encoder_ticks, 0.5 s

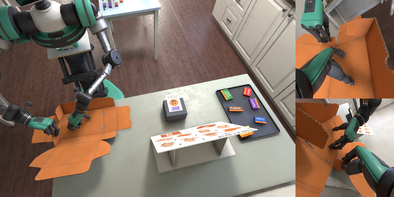R joints 55 45 -55 88 87 -46 -67, 590 -125 70, 45 8 -89, 10 99 13, 0, tips 14 39 124, 24 51 126, 5 52 124, -10 43 56, -22 42 50. L joints 46 13 -39 79 53 -74 -36, 535 -2 18, 0 4 -100, -33 94 3, 91, tips 15 7 125, 24 -101 125, 7 -96 124, -10 -40 66, -21 -39 59. Torso joints 255. Base. Camera 1030 303 927, -50 11 -86, 28 96 -4
2675,2555,1420,3052,3036,1523,1286,0,14,39,124,24,51,126,5,52,124,-10,43,56,-22,42,50,2569,2197,1599,2947,2652,1206,1637,91,15,7,125,24,-101,125,7,-96,124,-10,-40,66,-21,-39,59,255,0,0,2048

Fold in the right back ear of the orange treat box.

2679,2554,1421,3051,3041,1516,1281,0,22,75,104,17,29,114,5,37,116,-11,43,56,-22,42,50,2568,2196,1600,2947,2650,1207,1636,93,15,7,125,24,-99,126,4,-104,126,-10,-40,65,-21,-39,59,254,0,0,2048
